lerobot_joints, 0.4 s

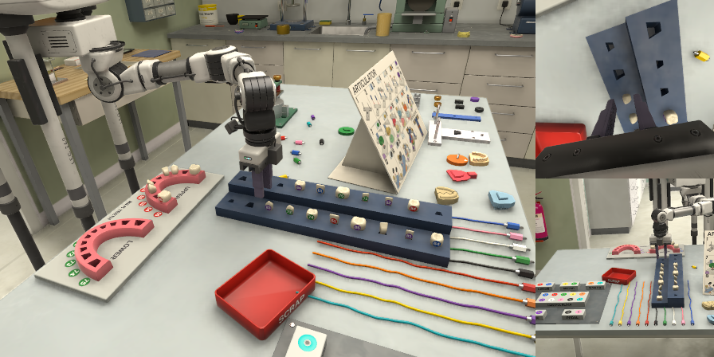R joints -5 97 89 77 -97 -93 -52, 741 -334 84, 0 2 -100, 34 94 1, 31. Torso joints 621. Base. Camera 854 -1025 531, -12 85 -52, 99 12 -5
{"j1.pos": -4.7, "j2.pos": 97.3, "j3.pos": 89.1, "j4.pos": 76.7, "j5.pos": -96.8, "j6.pos": -93.5, "j7.pos": -52.0, "grip.pos": 28, "t1.pos": 621.2, "forward.pos": 0.0, "left.pos": 0.0, "turn_left.pos": 0.0}

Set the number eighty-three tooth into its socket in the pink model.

{"j1.pos": -3.8, "j2.pos": 96.6, "j3.pos": 90.1, "j4.pos": 74.2, "j5.pos": -96.0, "j6.pos": -92.4, "j7.pos": -54.3, "grip.pos": 28, "t1.pos": 621.0, "forward.pos": 0.0, "left.pos": 0.0, "turn_left.pos": 0.0}
